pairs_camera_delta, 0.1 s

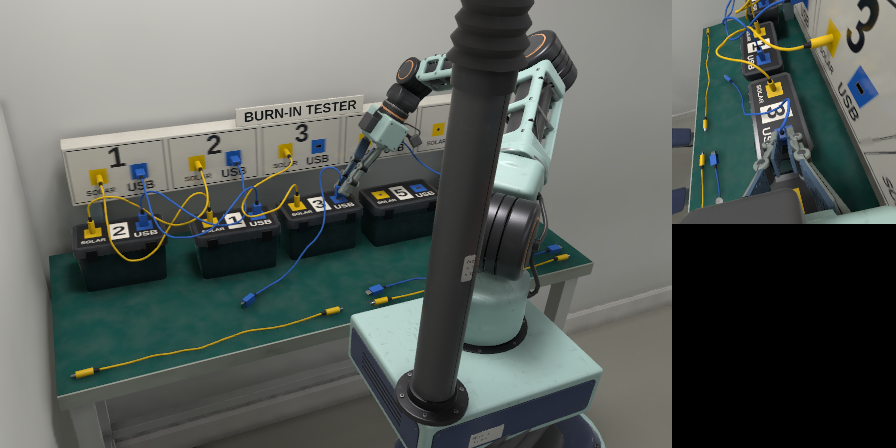R 20 -87 1402, -54 80 24, -39 -50 78, 11. Camera 795, 4 -85 -52

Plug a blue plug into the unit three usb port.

position x=+0 y=+9 z=+6 rotation rx=+0.1 ry=+0.2 rz=-0.2 grip=-11
